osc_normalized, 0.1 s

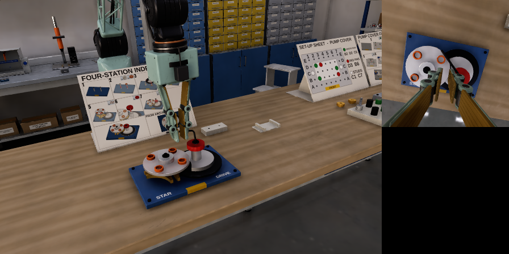R 799 49 143, 1 1 -100, -9 100 1, 16. Camera 1469 -189 494, -84 34 -43, 41 91 -6

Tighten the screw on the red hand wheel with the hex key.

[-0.075, 0.092, 0.003, 0.003, 0.000, 0.070, 0.82]
